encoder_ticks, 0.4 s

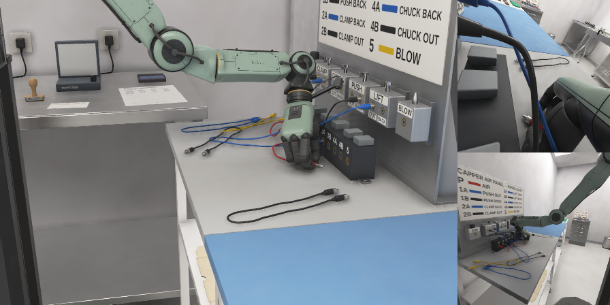R joints -6 31 55 -34 -98 135, 658 -77 1, 25 -10 -96, -57 -82 -7, 10, tips 22 36 129, 23 77 131, 8 52 89, -14 48 79. Torso joints 764. Base. Camera 219 -1326 477, 17 93 -32, 98 -18 -1
1984,2399,2671,1661,935,3588,10,22,36,129,23,77,131,8,52,89,-14,48,79,764,0,0,2048

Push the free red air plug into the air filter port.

1983,2397,2669,1661,939,3589,10,22,36,129,23,77,131,8,52,90,-14,49,79,764,0,0,2048
